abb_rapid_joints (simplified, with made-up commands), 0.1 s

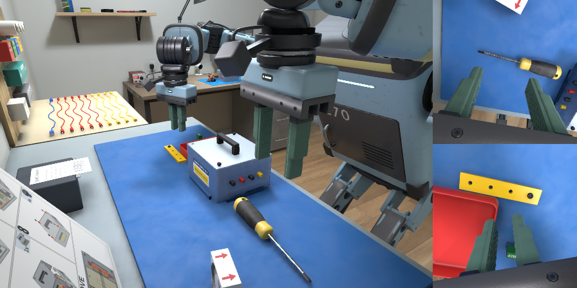R joints 140 45 -106 100 -77 86 25, 528 -246 92, 0 0 -100, 45 -89 0, 19. L joints 141 37 -91 83 -75 103 -131, 561 224 202, -1 0 -100, 2 -100 0, 50. Torso joints 357. Base. Camera 779 472 365, -42 -81 -40, -88 47 -1
T_ROB_R: MoveAbsJ [140.0,45.4,-106.0,99.7,-77.1,85.9,25.3], v10, fine, tool0;
T_ROB_R: g_MoveTo 18.7;
T_ROB_L: MoveAbsJ [140.7,36.6,-91.1,83.1,-74.7,102.7,-131.1], v10, fine, tool0;
T_ROB_L: g_MoveTo 50.2;
Set_torso [357.2];
Set_base [0.0,0.0,0.0];

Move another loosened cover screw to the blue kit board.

T_ROB_R: MoveAbsJ [142.7,43.8,-105.8,102.8,-74.7,86.5,43.7], v200, fine, tool0;
T_ROB_L: MoveAbsJ [140.7,36.6,-91.1,83.0,-74.7,102.7,-131.1], v10, fine, tool0;
Set_base [0.1,-0.1,0.0];
